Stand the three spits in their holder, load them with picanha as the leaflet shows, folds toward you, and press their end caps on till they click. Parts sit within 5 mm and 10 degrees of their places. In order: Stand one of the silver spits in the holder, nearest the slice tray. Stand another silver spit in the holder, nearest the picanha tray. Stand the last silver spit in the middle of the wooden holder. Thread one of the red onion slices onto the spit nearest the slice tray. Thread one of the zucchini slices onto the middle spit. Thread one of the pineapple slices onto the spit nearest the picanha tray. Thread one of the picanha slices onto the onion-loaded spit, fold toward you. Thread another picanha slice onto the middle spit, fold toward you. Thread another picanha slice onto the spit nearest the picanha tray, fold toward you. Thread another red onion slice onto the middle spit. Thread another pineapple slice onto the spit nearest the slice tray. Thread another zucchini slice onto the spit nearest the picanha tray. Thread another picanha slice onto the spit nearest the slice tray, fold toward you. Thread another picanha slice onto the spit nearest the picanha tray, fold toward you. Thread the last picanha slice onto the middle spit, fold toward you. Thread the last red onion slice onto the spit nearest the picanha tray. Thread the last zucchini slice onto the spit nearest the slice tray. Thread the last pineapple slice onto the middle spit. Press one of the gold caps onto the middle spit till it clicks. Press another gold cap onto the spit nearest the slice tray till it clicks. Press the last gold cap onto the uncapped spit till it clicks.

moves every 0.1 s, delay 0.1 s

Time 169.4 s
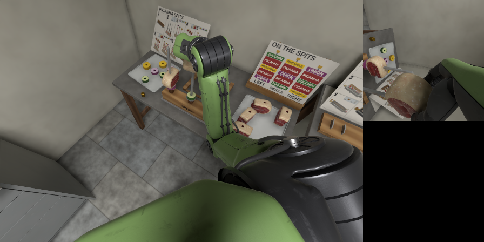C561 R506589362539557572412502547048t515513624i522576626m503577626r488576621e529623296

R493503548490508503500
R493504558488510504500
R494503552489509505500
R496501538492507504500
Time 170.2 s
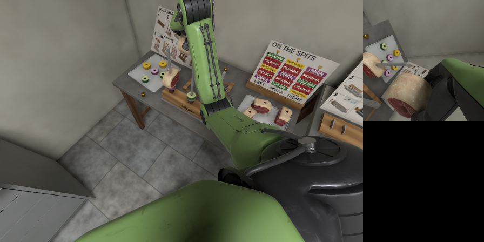C561 R503592391544574550421507560048t515513624i522577626m503577626r488576621e523608313

R500497500501500500500
R505489504501501499500
R512479509502502498500
R520468514503503497500
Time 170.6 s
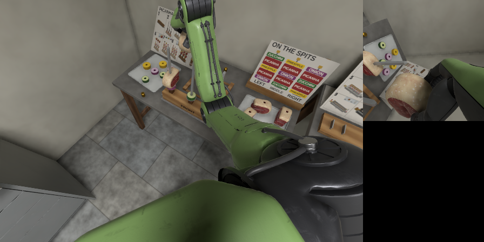C561 R504589392545573551421507561048t515513624i522577626m503577626r488576621e524607314

R526460516503504496500
R530454516503505496500
R531455514503505497500
R527461510502505498500
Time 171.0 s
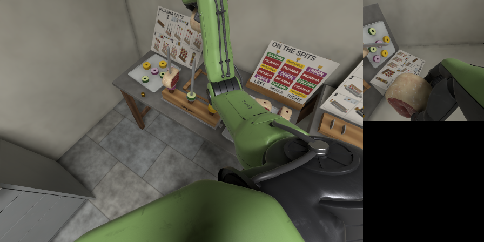C561 R516572399553569550426508566048t515513624i522577626m503577626r488576621e527595323

R521471505502504498500t498513499i499491498m501495499
R512483502
hold
hold
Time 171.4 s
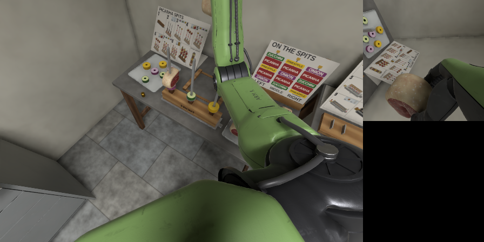C561 R523562402556567549429508570048t515513624i522576626m504577626r488576621e531586328

hold
hold
hold
R501498498
R501498498
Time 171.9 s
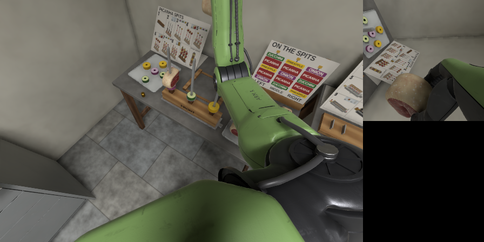C561 R523562402556567549429508570048t515513625i522576626m504577626r488576621e531586328

hold
hold
B497500505
B487500519
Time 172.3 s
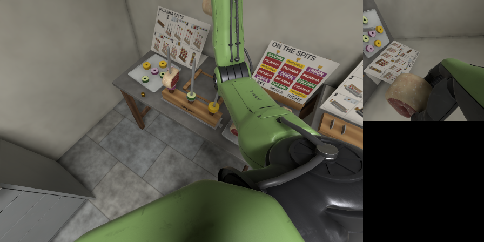C561 R524562402556566549429508570048t515513625i522576626m504577626r488576621e531586328

B476499537
R499496495 B469499549
B469499547
B476499535
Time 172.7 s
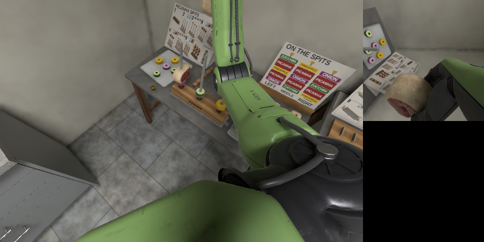C561 R524562402556566549429508570048t515513625i522576626m504577626r488576621e533586329

B490500516
R502502504
hold
Rt500513499r499499500
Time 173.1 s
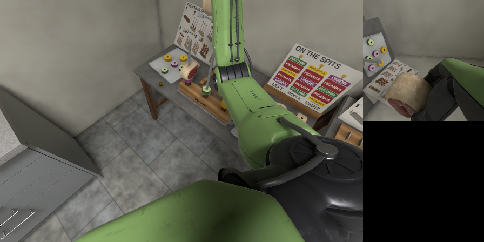C561 R524562402556566549429508570048t515513625i522576626m504577626r488576621e531586328

R500496496500500500500
hold
R500498498
hold
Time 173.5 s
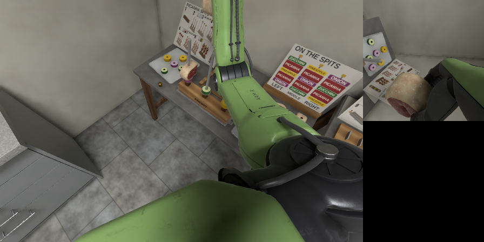C561 R524562402556566549429508570048t516513625i522576626m504577626r487575621e531586329

hold
hold
hold
R499502498e500503500
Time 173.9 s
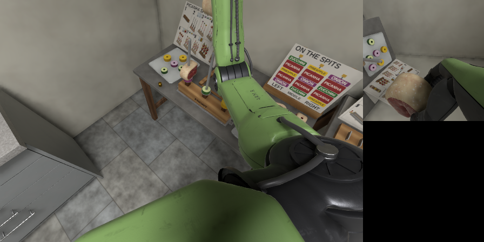C561 R524562402556567549429509570048t516513625i522576626m504577626r487575621e531586328

R500509499e500510500
R500517500e500517500
R500522500e501522499
R500523499e501523499
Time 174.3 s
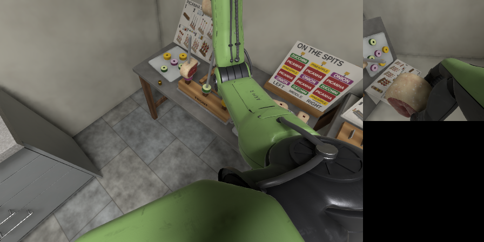C561 R524563402556567549429509570048t516513625i522576626m504577626r487575621e531585328

R500521498e501522500
R500520498e500521500
R500519499e500520500
R500518499e500519501
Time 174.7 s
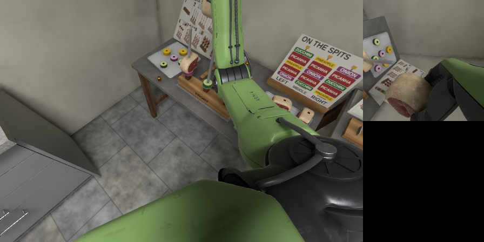C561 R524564402556567549429509570048t516513625i522576626m504577626r487575621e532586328

R500519499e500520500
R500519499e500520500
R500519499e500520500
R500517499e500518501
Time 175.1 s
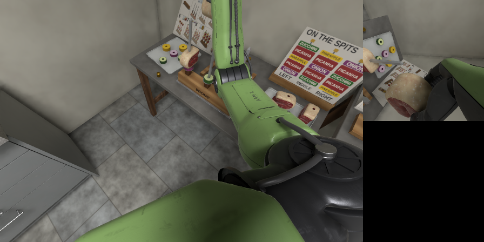C561 R524564402556567549429509570048t516513625i522577626m504577626r487575621e532586328

R500512499t498513498r500499500e499515502
R500505498e499509502
hold
hold
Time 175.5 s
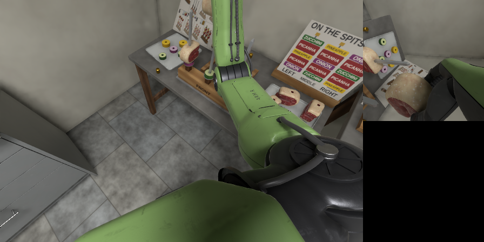C561 R524562402556567549429509570048t516513625i522576626m504577626r487575621e531586328

hold
hold
R507500493500501499500
R514501487500502497500
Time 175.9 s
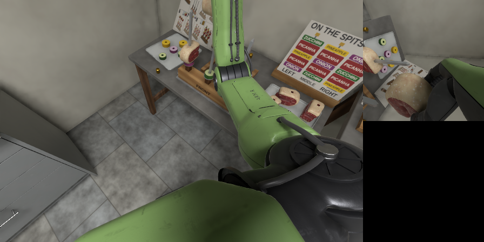C561 R524562401557566549429509570048t515513624i522577626m504577626r487575621e531586328

R514503486500503497500
R510506490
R505508495500501499500
R502509498500501499500
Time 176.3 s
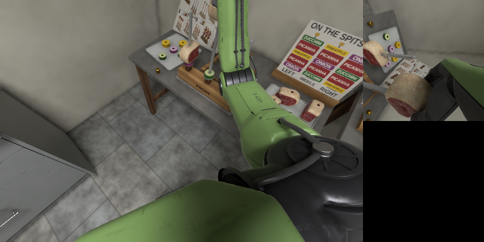C561 R529565397560565547432511572048t515513624i522577626m504577626r487575621e535589327

R500509499
R500510498
R500509498
R500508499
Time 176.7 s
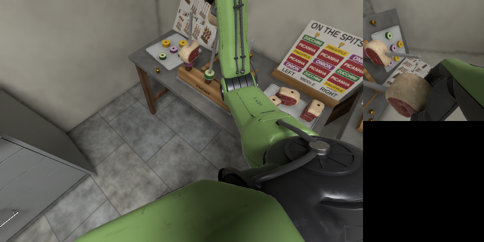C561 R530569397561564547432511573048t515513624i522577626m504577626r487575621e537593325

R499504500
hold
hold
hold
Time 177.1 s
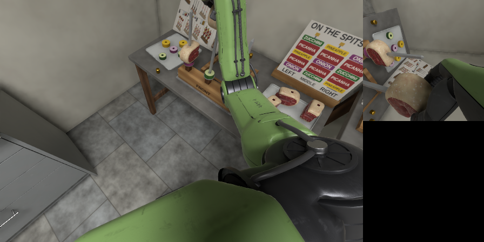C561 R529571397561564547432511573048t515513624i522577626m504577626r487575621e538594324

R500511499500501500500
R500523499
R500530499
R500532499
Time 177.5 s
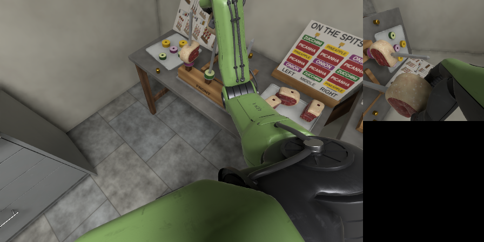C561 R530578397561565546433511573048t515513624i521577626m504577626r487575621e539598322

R499533498
R499533498
R499533499500499500500
R500533499
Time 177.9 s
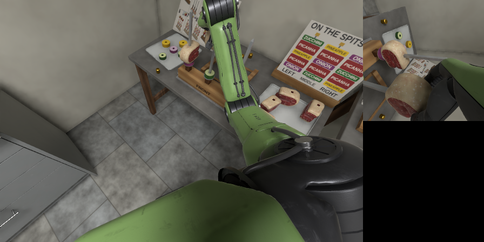C561 R530593397561565546433511573048t515513624i521577626m504577626r487575621e543607315

R500533499500499500500
R499533499500498500500
R499533499500498500500
R499533499500498500500
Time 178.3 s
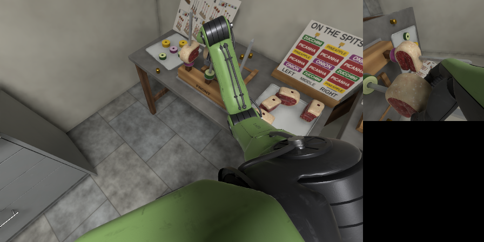C561 R529608397560565547431511572048t515513624i521577626m504577626r487575621e546613307

R499532498500498500500
R499532498501497500500
R499529499
R499522499500498500500
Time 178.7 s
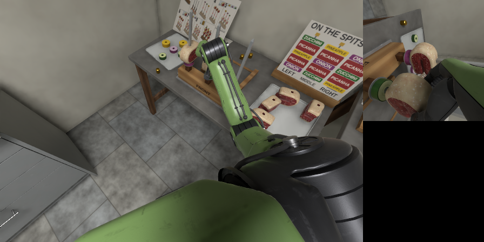C561 R530623396558564550429511569048t515513624i521577626m504577626r487575621e548619300

R499512499
hold
Rm500495498r501498500
hold
hold
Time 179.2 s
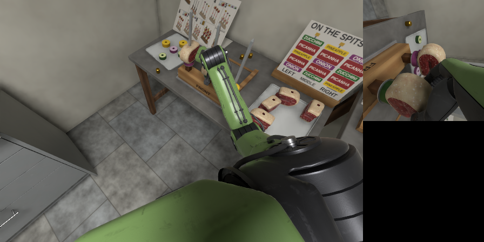C561 R529628397557564550428511568048t515513624i521576626m504577625r488575621e549621297

hold
R499498499
R499498500
hold
R499498499
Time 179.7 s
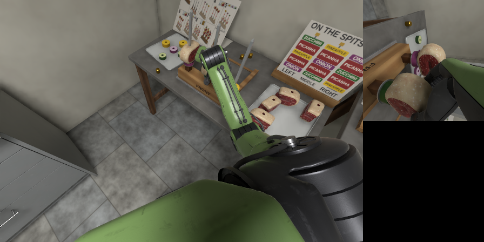C561 R529628397557565550428511568048t515513624i521576626m504577625r488575621e549620297

R499498499
hold
Rt499507500i499496500m500498500r500499500
Rt501500500i500500501m500499500r500499500
Rt500499500i500501500m500502500r500502500
Rt499498500i500502500m500503500r500503500
Rt499497500i500504500m500504500r500505500
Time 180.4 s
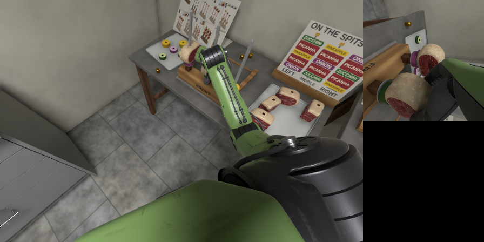C561 R529628397557564551428511568051t517511625i521578626m504577625r488575621e549620297

Rt499493500i500509500m500508500r500511500
Rt499492500i500510500m500509500r500512500
Rt500495500i500507499m500507500
Rt500499500
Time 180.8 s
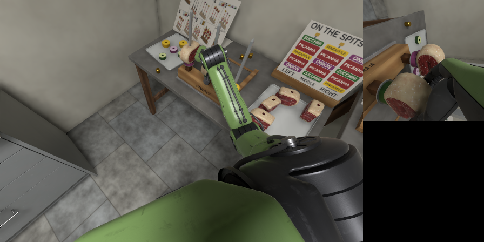C561 R529627397557564551428511568066t515505625i521586626m504586625r488586622e549620298

hold
Rm500501500r500501500
hold
R496497495500499500500
R489491487500497500500
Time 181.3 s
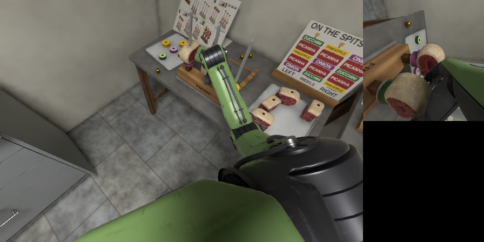C561 R529627397557564551428511568070t515504625i521589625m504589625r488590621e549620298

R482486481500496500500
R479483476500495500500
R481482478503494501500
R487481484510495504500
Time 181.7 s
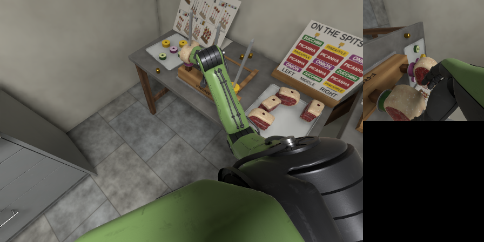C561 R521621388553564555423510563070t515504625i521589625m504589625r488590621e546623295

R494482492517495508500
R501484501523495512500
R504488503526492515500
R504492501524488516500
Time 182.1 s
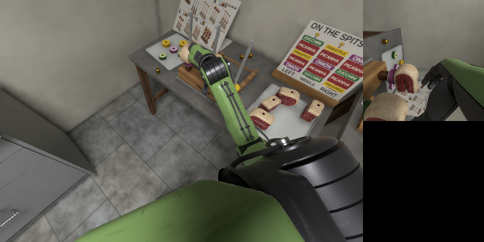C561 R519613387540552575419482556070t515504625i521589625m504589625r488590621e554625287

R504494495520484516500
R503495490516480515500
R502497485512476513500
R501497480509473512500
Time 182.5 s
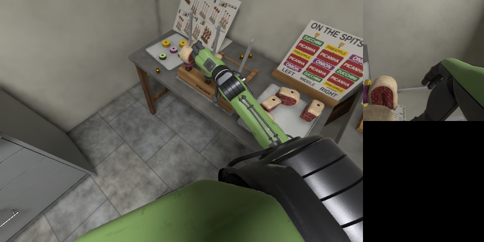C561 R519610384507535593416451525070t515504625i521589625m504589625r488590621e577619277

R502497475505470512500
R504497469501468511500
R507497463496466510500
R511497458492464509500
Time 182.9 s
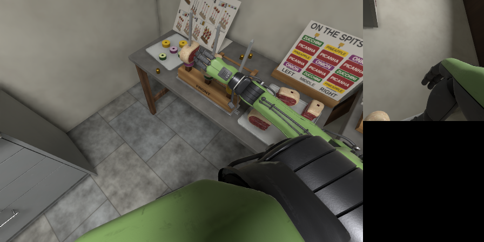C561 R519610372460528587424436485070t515504625i521589625m504589625r488590621e595604275

R516495454487463507500
R522493451484462505500
R526490448481463503500
R528489448480466501500
